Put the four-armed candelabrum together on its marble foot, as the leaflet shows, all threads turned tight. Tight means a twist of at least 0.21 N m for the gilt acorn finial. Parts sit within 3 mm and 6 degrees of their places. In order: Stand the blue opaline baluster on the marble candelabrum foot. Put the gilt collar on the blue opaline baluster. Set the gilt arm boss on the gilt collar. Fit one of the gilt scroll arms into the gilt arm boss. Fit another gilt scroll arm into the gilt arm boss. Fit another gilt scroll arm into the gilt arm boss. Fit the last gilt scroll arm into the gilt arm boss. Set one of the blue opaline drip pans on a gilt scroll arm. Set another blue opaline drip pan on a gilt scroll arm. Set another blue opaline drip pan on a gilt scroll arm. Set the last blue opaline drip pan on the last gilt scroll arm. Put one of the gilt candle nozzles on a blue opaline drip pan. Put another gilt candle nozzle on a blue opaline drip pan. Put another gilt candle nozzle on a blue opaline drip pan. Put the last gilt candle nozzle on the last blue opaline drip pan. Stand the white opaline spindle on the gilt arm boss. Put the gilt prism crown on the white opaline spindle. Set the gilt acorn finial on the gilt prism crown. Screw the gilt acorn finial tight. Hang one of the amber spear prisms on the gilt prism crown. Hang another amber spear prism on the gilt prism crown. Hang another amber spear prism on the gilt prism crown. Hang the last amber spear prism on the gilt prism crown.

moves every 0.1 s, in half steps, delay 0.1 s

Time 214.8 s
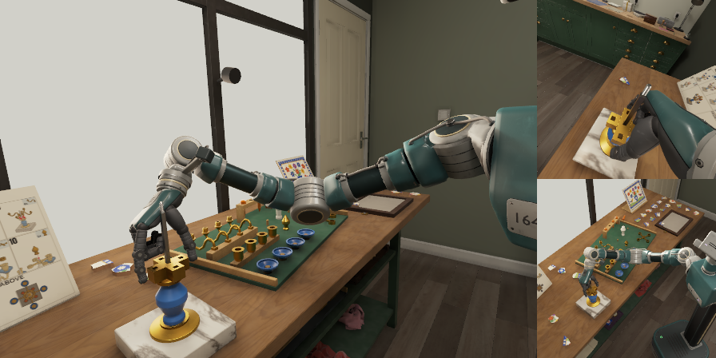C510 R453559375527594478433502425056t514498624i515595625m506544574r490540566l478539559e525547430

R480474531500502500500
R480476551501510502500
R490488562504516503500
R497496556505518504500
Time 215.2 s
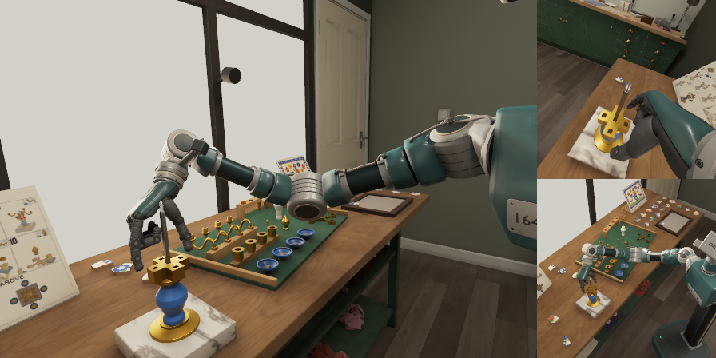C510 R449555383525594477430502429056t514498624i515595625m506544574r490540566l478539559e525543433

R501498536505514504500
R501498515501508502500
hold
hold
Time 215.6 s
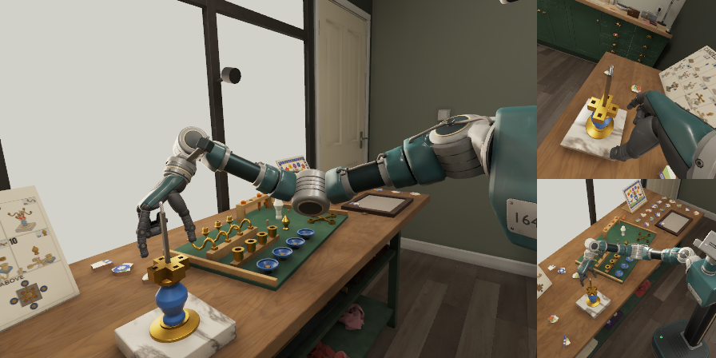C510 R449555390522595477424501435056t514498624i515595625m506544574r490540566l478539559e527544437

hold
Ri500501500
Rt501496500i500506499m499501505r500500501
Rt500484497i502518494m498510522r499502515l501499505
Rt500475490i504523489m497545539r496524541l499507530
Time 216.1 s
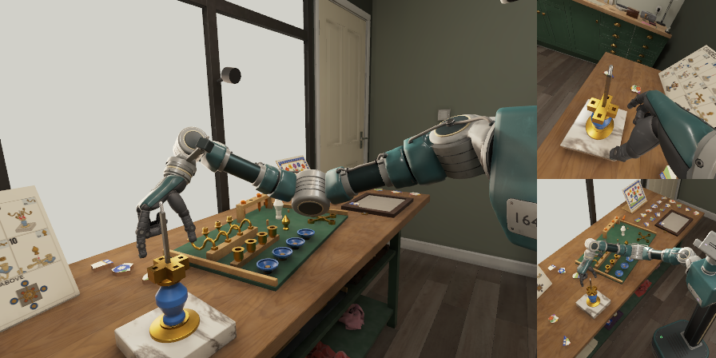C510 R449555389522595477424501435067t515492624i516603623m506546583r490540571l479538561e527544436

Rt502472483i505526484m498576528r494564544l494541545
Rt500481485i504518487m499573507r496579522l488578523
Ri502510493m502543493r500559499l490573495
Rt499493494m501515494r503530489l496540482
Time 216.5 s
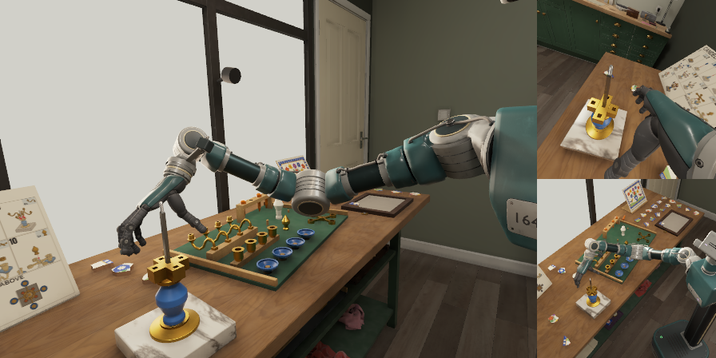C510 R449555389522595477424501435096t515465608i521629607m503627610r485618612l468610598e527544436

Rt500499498r502513493l502511490
R504498503501502502500t500503502i500497503m500497503r501499502l504496504
R503494528503508501500t500508507i500491507m500491508r500490509l504490509
R500488556504516503500t500511509i500486510m500488510r500488509l502490509
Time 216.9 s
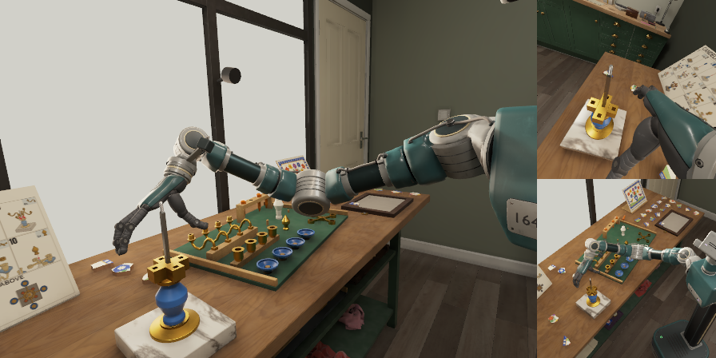C510 R449555392521595477423502437096t515467609i521626611m504626612r487624611l471615594e528543438

R500490570505524504500t500510508i500487510m500487509r500488508l501495504
R502500569507532505500t500508505i500490507m500494504r500494504l500498501e536494551
R502504569509536504500t500505503m500494503r500496503
R504506568509538504500t500505502r500499501
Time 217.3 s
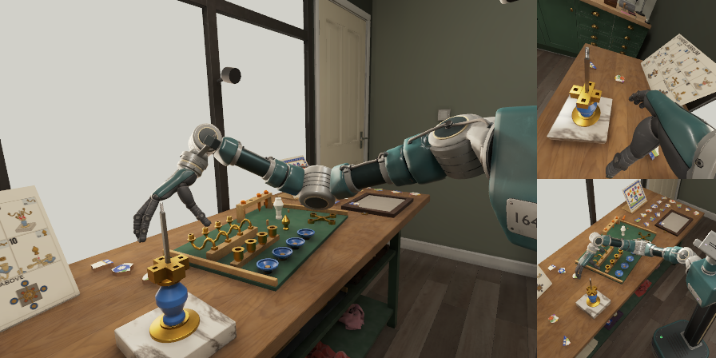C510 R448554407513597478410502455096t515479618i521612621m504615620r487613618l473607600e535542448

R503508566509538504500t500502501i500497501m500498500
R503510566509536504500t501510503i500491503m500494502
R500512565511536503500t500498499i500501500m500500501
R500512565511538503500t500505502i500499500m500501500
